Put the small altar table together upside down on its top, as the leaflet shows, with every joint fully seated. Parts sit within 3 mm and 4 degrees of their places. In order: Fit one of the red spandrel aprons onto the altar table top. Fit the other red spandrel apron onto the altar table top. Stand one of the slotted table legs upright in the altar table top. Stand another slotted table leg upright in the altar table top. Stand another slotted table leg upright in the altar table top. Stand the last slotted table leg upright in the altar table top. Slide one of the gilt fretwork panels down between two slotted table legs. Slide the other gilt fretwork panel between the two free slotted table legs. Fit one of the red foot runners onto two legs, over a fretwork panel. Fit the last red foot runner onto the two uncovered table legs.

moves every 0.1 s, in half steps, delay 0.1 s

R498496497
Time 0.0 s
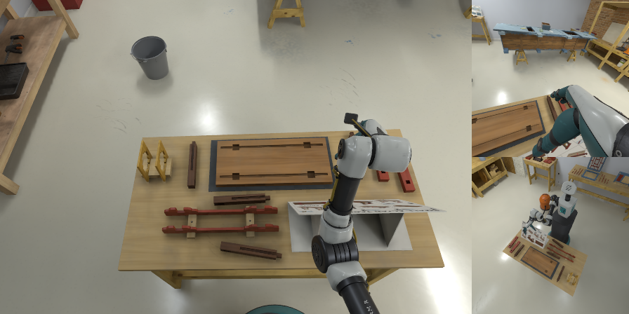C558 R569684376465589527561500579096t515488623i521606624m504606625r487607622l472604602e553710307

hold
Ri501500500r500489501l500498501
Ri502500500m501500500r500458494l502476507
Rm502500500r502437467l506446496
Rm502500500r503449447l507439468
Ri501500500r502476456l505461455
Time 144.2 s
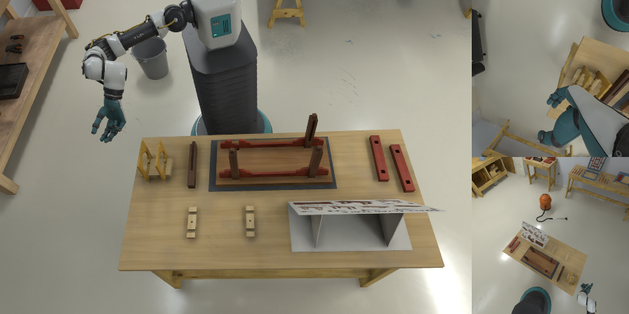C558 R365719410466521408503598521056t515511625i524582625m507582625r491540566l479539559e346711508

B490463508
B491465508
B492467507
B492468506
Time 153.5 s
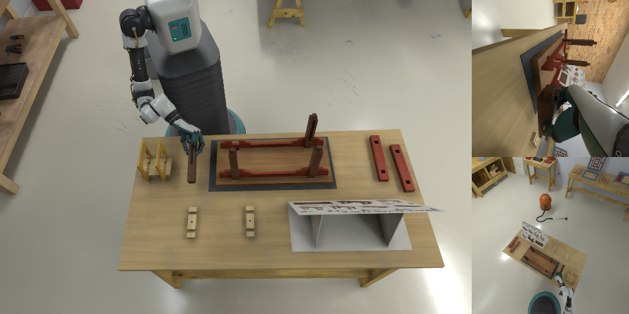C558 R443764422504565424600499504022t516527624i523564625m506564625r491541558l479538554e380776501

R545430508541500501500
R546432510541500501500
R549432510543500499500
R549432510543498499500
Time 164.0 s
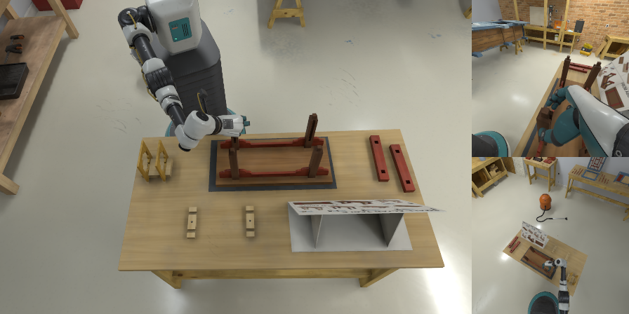C558 R484735434499586551600498505047t515516625i523578626m507578625r490540566l478539560e416711467

R498456491485500497500
R498462484478502495500
R494468477469502494500
R486478470465502494500
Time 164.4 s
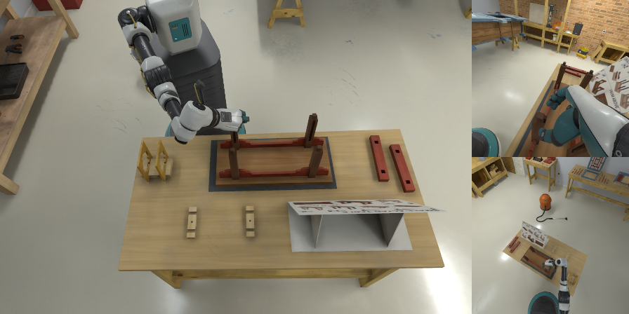C558 R484728431501591542600496505047t515516625i523578626m507578625r490540566l478539560e416710466

R473484465461502493500
R457492465459504494500
R437498468458504495500
R416506474456504496500
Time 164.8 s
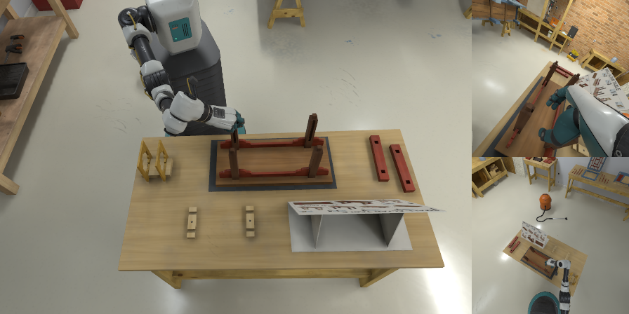C558 R479725423506598518600493504047t515516625i523578626m507578625r490540566l478539560e413717466

R398512484458504498500
R387518492458504498500
R382522502458506498500
R382528509458506498500
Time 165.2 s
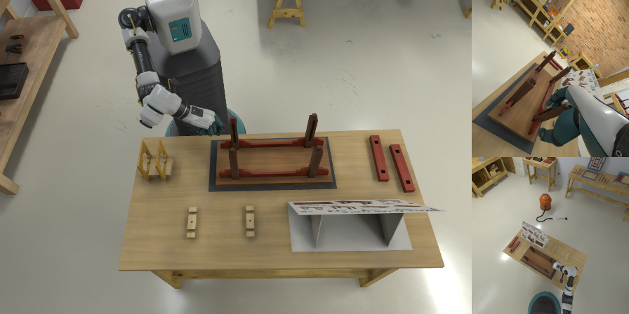C558 R460728417509599489600491503047t515516625i523578626m507578625r490540566l478539560e401733467

R383532510459506499500
R387538508459506499500
R390542503458506502500
R395546499458506505500
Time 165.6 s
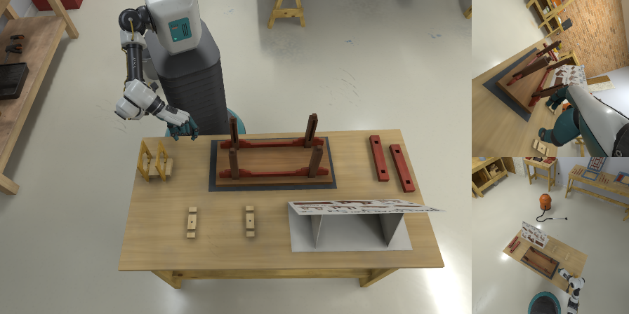C558 R437734417509592461600491502047t515516625i523578626m507578625r490540566l478539560e378749472

R398544494461504508500
R411540494466502509500
R427532494470500511500
R451528496477500510500
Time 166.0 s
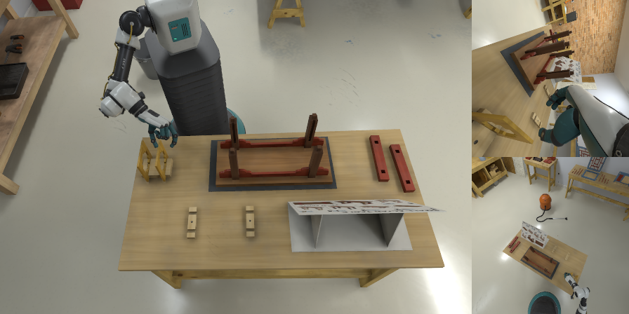C558 R417743415504578438600495501047t515516625i523578626m507578625r490540566l478539560e350755483

R472524494487498506500
R488520494494498502500
R496510498498500501500
hold
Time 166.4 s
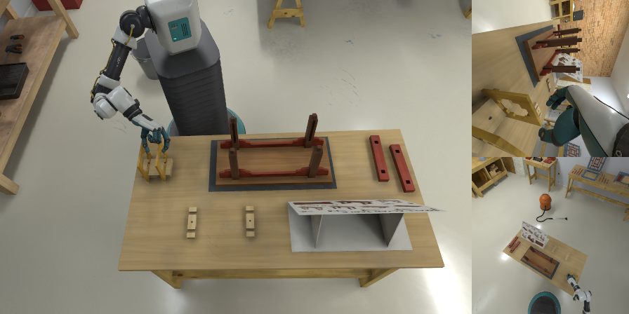C558 R410748413502571430600499502047t515516625i523578626m507578625r490540566l478539560e339754489

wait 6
R501496502
hold
R503496500
hold
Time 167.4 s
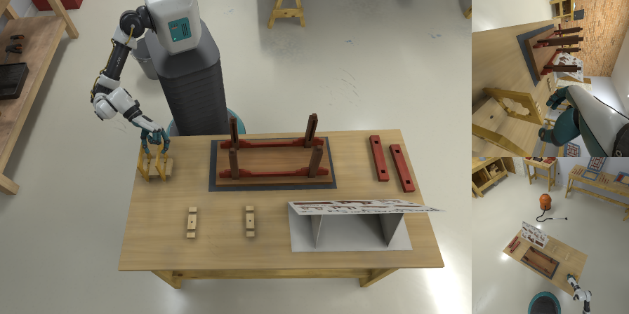C558 R409748413501571430600500501047t515516625i523578626m507578625r490540566l478539560e339754489

R501496502
hold
hold
R502512496498500501500t500505500i500494500m500495500
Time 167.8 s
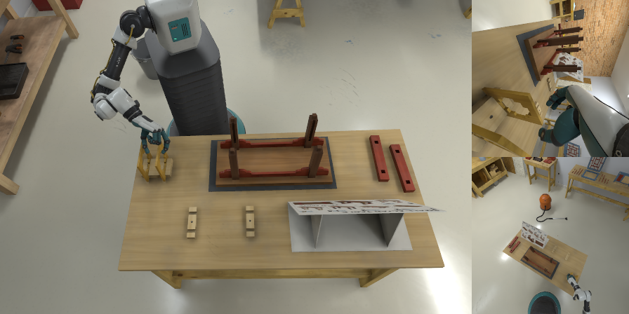C558 R409748413501571430600500501047t515516625i523578626m507578625r490540566l478539560e339754489

R503526490
R503536488t500505500i500494500m500495500
R501532489t500505500i500494500m500495500
R501526492t500505500i500494500m500495500
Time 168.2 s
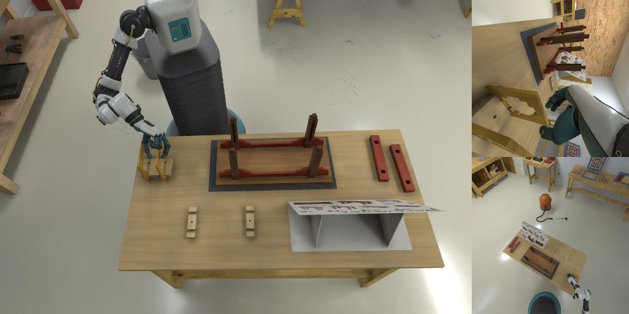C558 R410754411501571429600500501036t515521625i523572626m507573625r490540566l478539560e340756491

R501518494t500505500i500494500m500495500
R500508497t500505500i500494500m500495500
Rt500505500i500494500m500495500
Rt500505500i500493500m500495500
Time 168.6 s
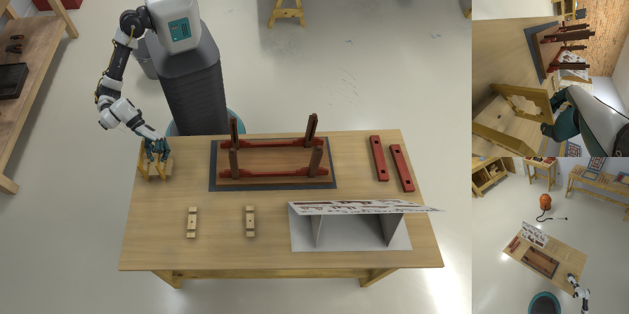C558 R409758409501571429600500501022t515527625i524563626m507565625r490540566l478539560e341758492

R502496503t500505500i500493500m500495500
Rt500505500i500493500m500495500
Rt499505500i500493500m500495500
Rt499506500i500494500m500494500
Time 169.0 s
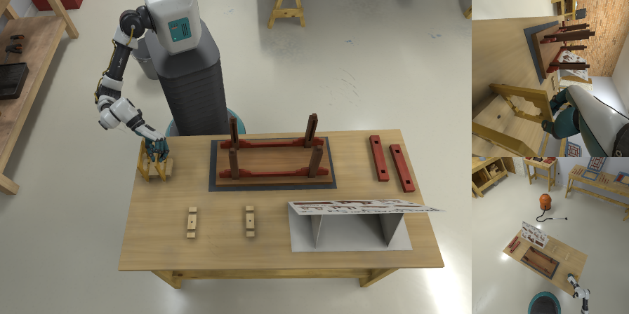C558 R410758409501571429600500501009t515533625i524555626m507559626r490540566l478539560e341758492

Rt500504500i500497499m500494500
Rt500501500m500494500
Rt500505498i499495498m500499499
Rt501514496i499493498m499497498r500500499l501500499
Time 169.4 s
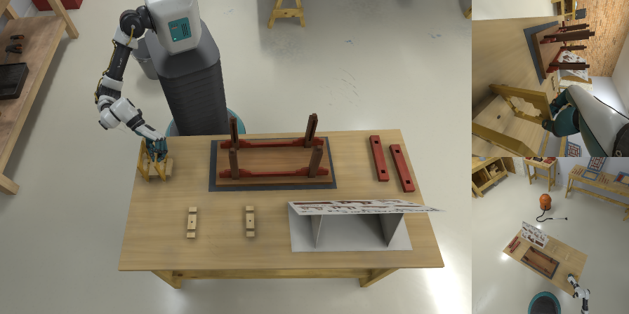C558 R410757409501571429600500501005t515532626i524552626m507553626r490540566l478539560e341758492

Rt502523492i498491497m499495496r500500497l501500497
Rt503527490i497489496m499493496
Ri496488495r500500497
Rt502524491r500500497l501501497
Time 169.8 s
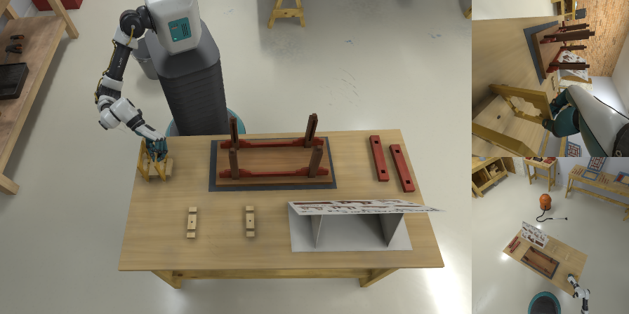C558 R410757409501571429600500501003t515535625i524552626m506552624r490540563l479539557e341758492

Ri496487495
R501496502r500500497
Rr500500497l500500498
hold
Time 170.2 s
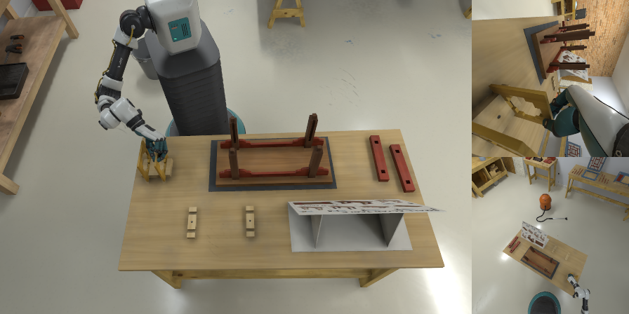C558 R410758409501571429600500501003t515535625i523553626m506553624r490540560l479540554e341758492

Ri498490496l501498500
hold
hold
hold
Rt502522492i497489496m500492496
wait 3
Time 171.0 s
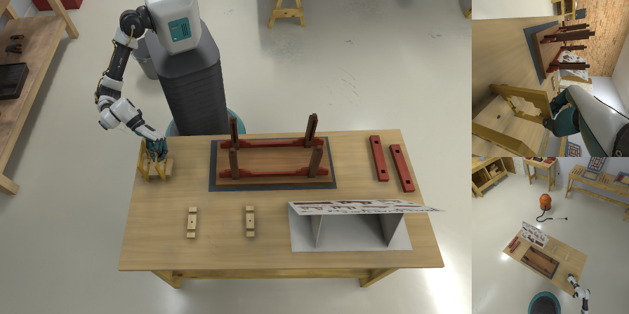C558 R410757409501571429600500501003t515536625i524554627m506553624r491540559l480538554e341758492

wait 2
R501474502
R501454502
R501436502
R503432500
R503428500
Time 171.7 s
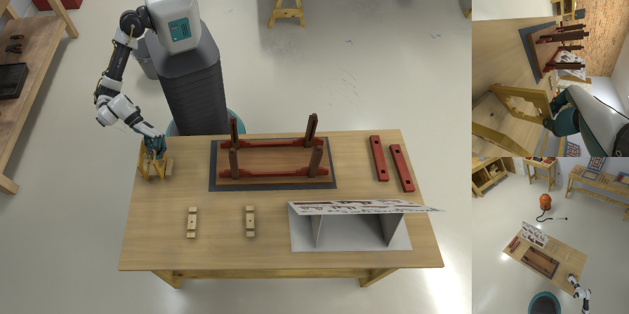C558 R410751409501571429600500501003t515536625i524554627m506554624r491540559l480538554e342756489

R503426500
R503432500
R503442498
R503466500
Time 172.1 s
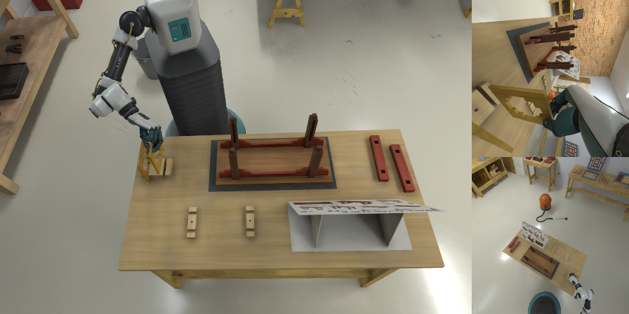C558 R410738409501571429600500501003t515536625i524554627m506554624r491540559l480538554e345751482

R501484502
hold
hold
B500503499
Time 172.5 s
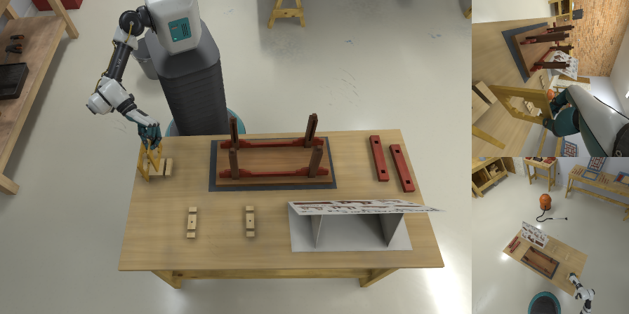C558 R410734408501571429600500501003t515536625i524554627m506554624r491540559l480538554e346749480

B500513496
B500528491
B500542486
B500554482
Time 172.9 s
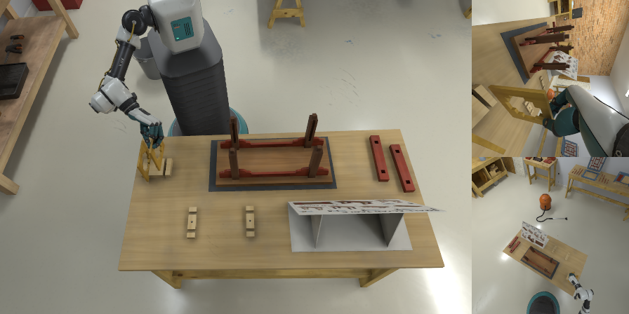C558 R415734412499571429600500499003t515536625i524554627m506554624r491540559l480538554e354749485

R509492505 B500560481
B501563480
B501560480
B500554482
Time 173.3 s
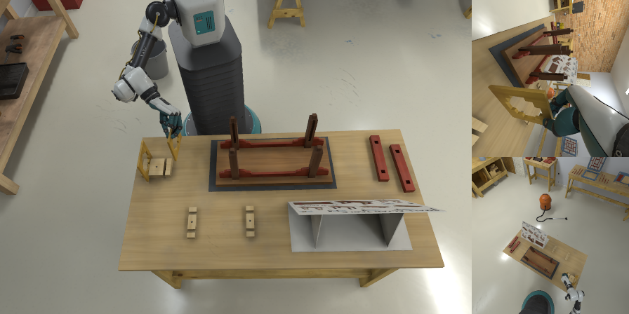C558 R431733422495571429600500493003t515536625i524554627m506554624r491540559l480538554e372749498

B500543486
B500530490
B500514495
hold
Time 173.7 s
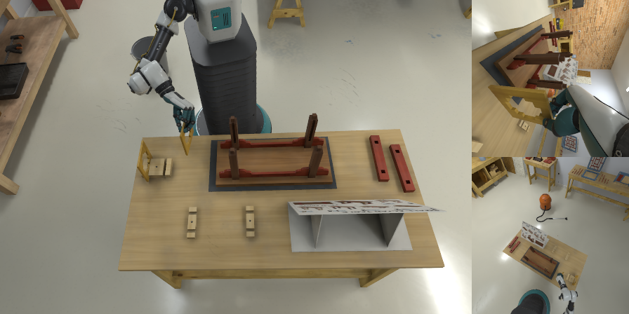C558 R439734426493571429600501490003t515536625i524554627m506554624r491540559l480538554e382749505

hold
hold
hold
hold
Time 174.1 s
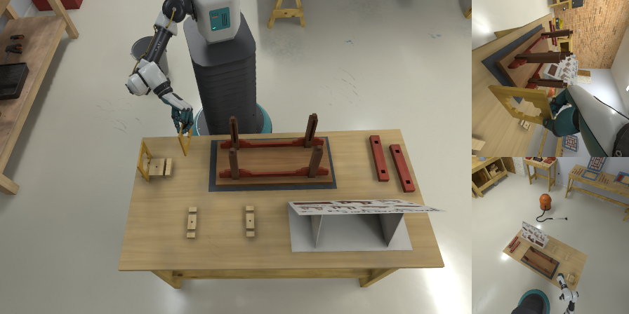C558 R437734426493571430600500490003t515536625i524554627m506554624r491540559l480538554e382749505

R522478498
R533460490500498500500
R554436481500496500500
R565424476502496499500
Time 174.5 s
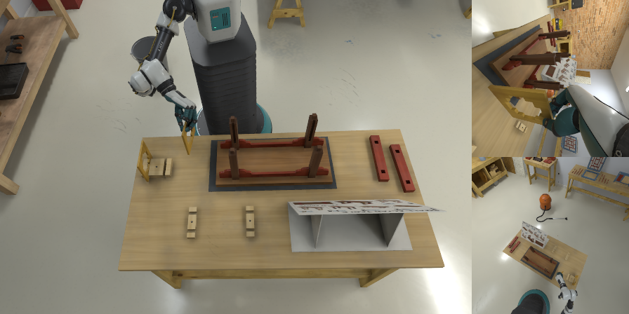C558 R442729424494571430600500491003t515536625i524554627m506554624r491540559l480538554e387748501

R577414478502494499500
R578412479500494500500
R579408481499494498500
R579408481499494498500
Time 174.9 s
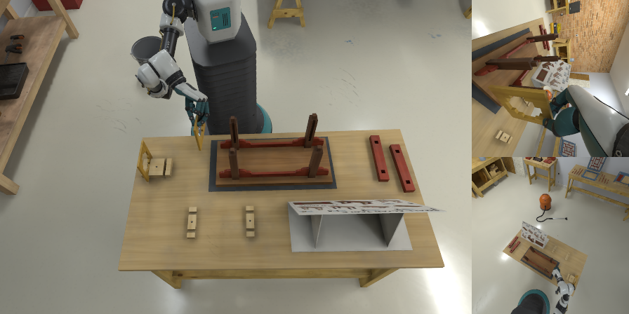C558 R456714419497571430600500495003t515536625i524554627m506554624r491540559l480538554e406741489

R579408481502494499500
R578412482500494500500
R578422486500494500500
R577440491500494500500
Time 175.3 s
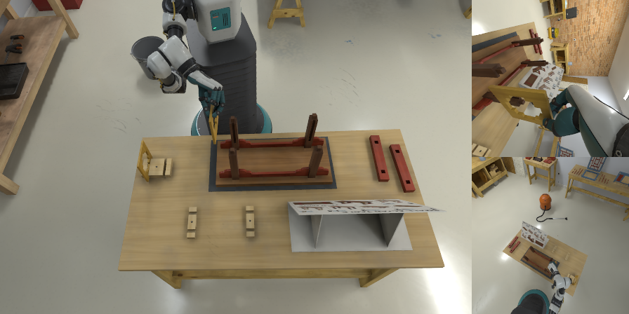C558 R471697415500572430600499499003t515536625i524554627m506554624r491540559l480538554e424727481

R568456492500494500500
R553474496498496501500
R531502501
R514528504
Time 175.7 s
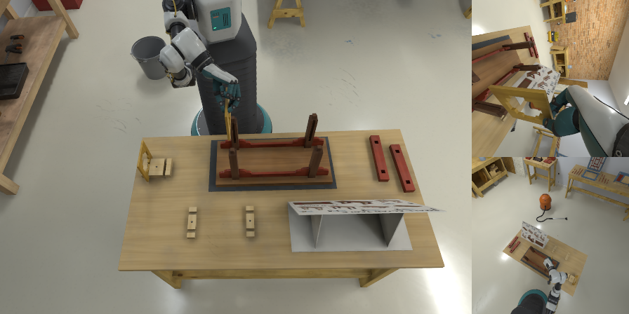C558 R484690413502572431600500502003t515536625i524554627m506554624r491540559l480538554e435717480

R502540506
R501534504499498498500
R501518504
R502506503
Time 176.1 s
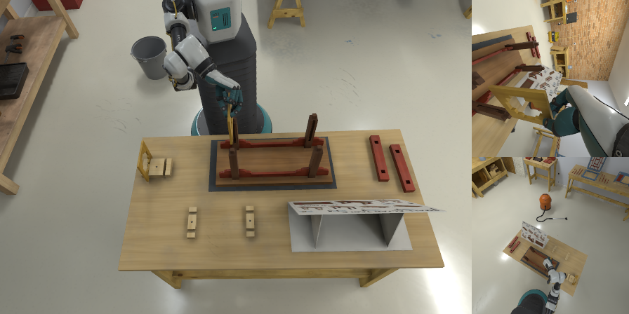C558 R484697413502572430600499503003t515536625i524554627m506554624r491540559l480538554e436723481

hold
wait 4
R502502506
R501508507
R501522507
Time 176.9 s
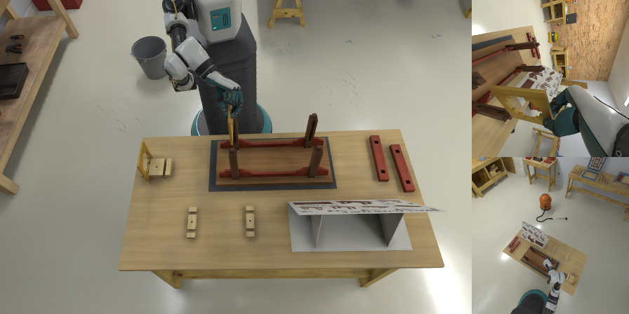C558 R484698414503572430600499503003t515536625i524554627m506554624r491540559l480538554e435724482

R501530504
R502528503
R502520503
hold
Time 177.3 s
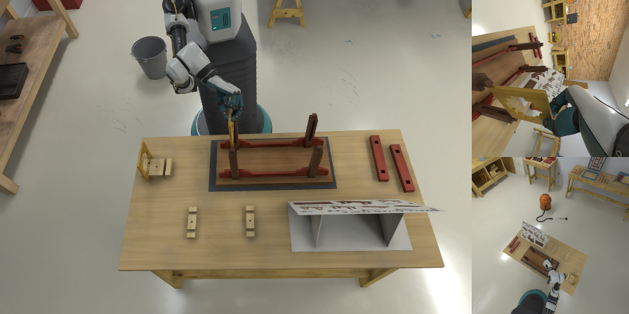C558 R484704414503572430600499503003t515536625i524554627m506554624r491540559l480538554e435729483

hold
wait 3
R501498502
hold
R501502502
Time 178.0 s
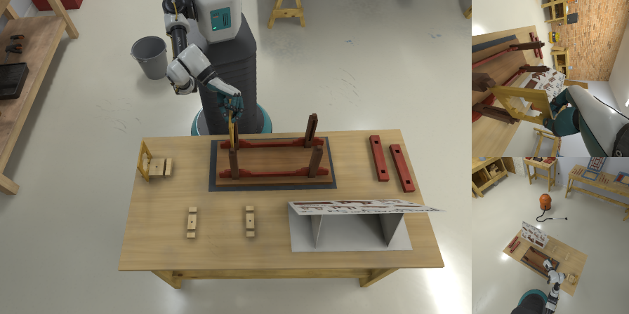C558 R484705414503572430600499503003t515536625i524554627m506554624r491540559l480538554e435730483

R501504502
R501506502
R501506504
R501506504
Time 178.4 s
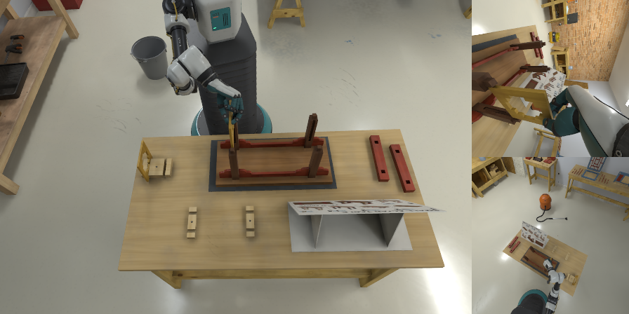C558 R484707414503572430600499503003t515536625i524554627m506554624r491540559l480538554e434731484

R502506503
R502504503
hold
hold
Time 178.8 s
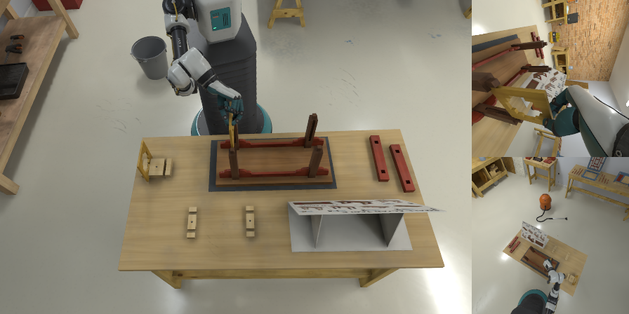C558 R484708414503572430600499503003t515536625i524554627m506554624r491540559l480538554e434732484

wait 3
R501510502
R501524502
R500540503
R501546504
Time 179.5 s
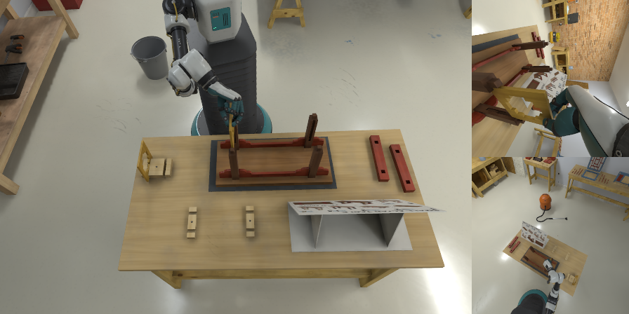C558 R484711414503572430600499503003t515536625i524554627m506554624r491540559l480538554e434734485

R501554504
R502556503
R501558502
R501556502
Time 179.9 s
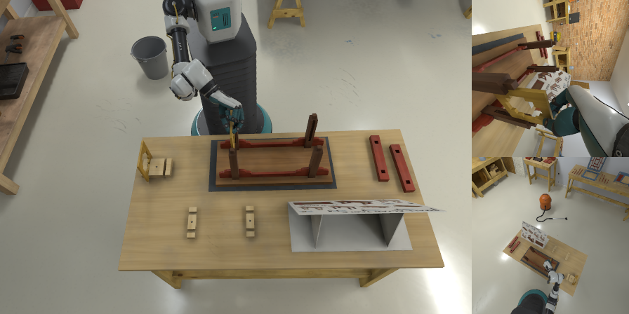C558 R484721414503572430600499503003t515536625i524554627m506554624r491540559l480538554e433742488

R502552503
R502546503
R502538503
R501530504
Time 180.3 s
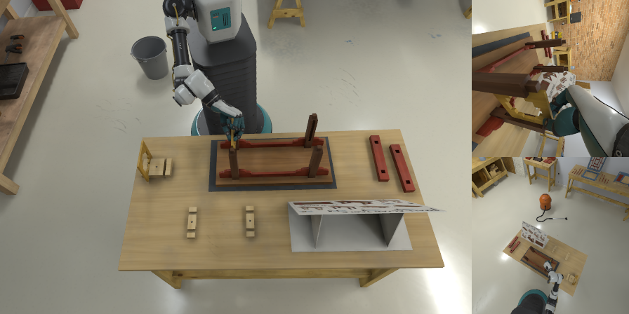C558 R484732414503572430600499503003t515536625i524554627m506554624r491540559l480538554e431749493

R501522504
R501516502
hold
hold
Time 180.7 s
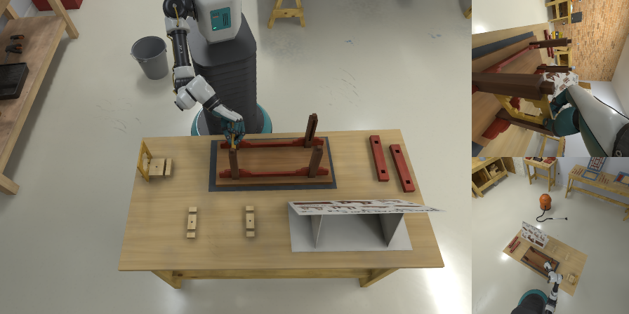C558 R484738414503572430600499503003t515536625i524554627m506554624r491540559l480538554e431752495

hold
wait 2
Rt501511497i499494498m500496498l500500501
Rt499500500i500499500m500499500l500500501
Rt500498500i500502500m500502500l501500500
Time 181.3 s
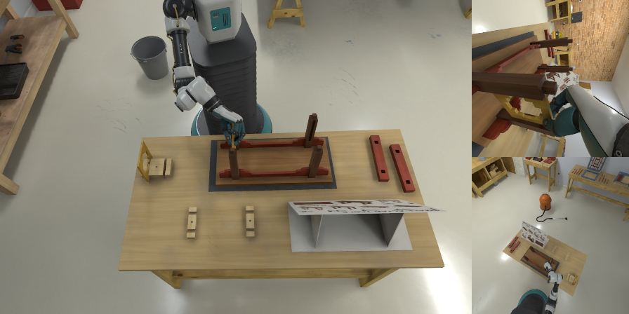C558 R484738414503572430600499503004t515535625i524554627m507554625r491540559l479538554e431752495

Rt500496500i500504500m500504500l500500499
Rt500491499i499513499m500511500r500500502l500500501
Rt500483498i500522498m500517500l500500503
Rt500489499i499519498r499501504
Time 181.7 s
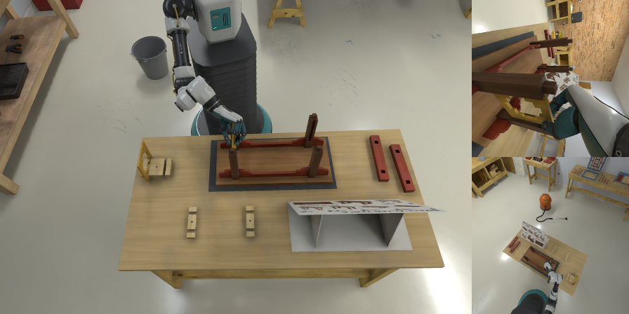C558 R484738414503572430600499503024t515526624i523564626m507565625r491540560l479538555e431752495

Rt500495500i500509499r500500504
Rm500502501r500500504l500501503
Rt500502500i501498500r500500502
Rr500500502
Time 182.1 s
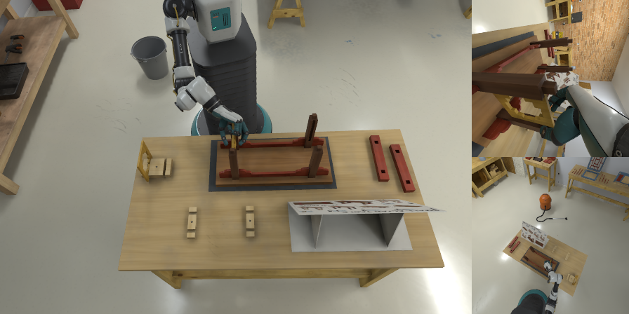C558 R484738414503572430600499503038t515520624i523573625m507572625r490540564l479538558e431752495

hold
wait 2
R501486507
R501466514
R500448520
